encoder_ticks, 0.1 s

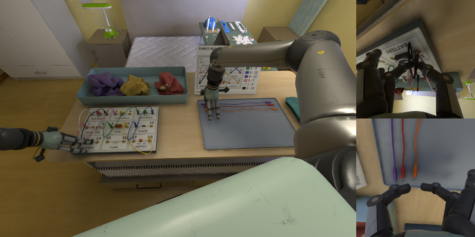R joints 96 44 -122 80 -63 9 -47, 582 -360 62, 0 0 -100, -99 11 0, 18, tips 0 -19 129, 23 102 129, 0 17 130, -23 102 129. L joints 95 67 -123 94 -33 12 -19, 577 352 76, 32 -40 -86, 76 66 -2, 5, tips 0 13 144, 23 -78 145, 0 -10 146, -23 -79 145. Torso joints 767. Base. Head -19 54. Camera 124 -23 684, 55 -19 -81, -32 -95 0
3141,2549,659,2953,1331,2150,1513,18,0,-19,129,23,102,129,0,17,130,-23,102,129,3132,2809,647,3122,1673,2185,1834,5,0,13,144,23,-78,145,0,-10,146,-23,-79,145,767,0,0,2048,1838,2664

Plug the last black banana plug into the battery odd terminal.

3140,2548,659,2951,1331,2151,1513,19,0,-19,129,23,102,129,0,17,130,-23,102,130,3125,2807,646,3116,1678,2186,1832,0,0,4,140,23,-78,145,0,5,139,-23,-79,145,767,0,0,2048,1839,2664
